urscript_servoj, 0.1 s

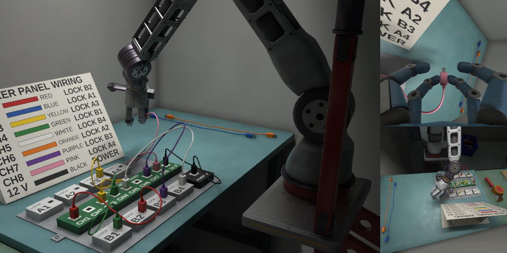R joints -6 32 110 115 -36 -55, 897 -71 130, 36 -50 -79, 30 -74 60, 46, tips 18 -30 130, 18 31 129, -18 14 145, -18 -13 145. Torso joints 391. Base. Camera 50 986 533, 50 -81 -31, -85 -53 1
servoj([-0.1034, 0.5542, 1.9238, 2.0025, -0.6263, -0.9591])
rq_move(163)
set_thumb([0.018, -0.030, 0.130])
set_index([0.018, 0.031, 0.129])
set_middle([-0.018, 0.014, 0.145])
set_ring([-0.018, -0.013, 0.145])
set_torso([0.391])
set_base([0.000, 0.000, 0.0000])

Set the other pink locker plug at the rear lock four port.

servoj([-0.1352, 0.5439, 1.8875, 2.2252, -0.6691, -1.4268])
rq_move(162)
set_middle([-0.018, 0.001, 0.139])
set_ring([-0.018, -0.001, 0.140])
set_base([0.000, 0.000, -0.0001])
